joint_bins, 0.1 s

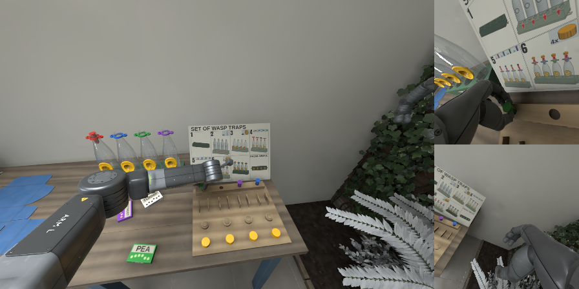R joints 125 79 -78 102 89 -101 26, 378 -441 481, 0 0 -100, 100 -8 0, 52, tips 15 13 124, 24 80 125, 7 80 125, -10 40 66, -21 39 59. L joints 73 14 -94 78 39 -89 108, 548 70 57, 0 0 -100, -79 -61 0, 12, tips 15 -34 124, 24 -62 125, 6 -60 124, -10 -41 65, -21 -39 58. Torso joints 357. Base. Head 0 36. Camera 82 -3 644, 81 0 -59, 0 -100 0

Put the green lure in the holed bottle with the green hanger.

128 128 128 128 128 128 128 137 128 128 128 128 128 128 128 128 128 128 128 128 128 128 128 128 128 128 128 128 128 128 0 128 128 128 128 129 128 128 129 128 128 128 127 128 128 127 128 128 128 128 128 128
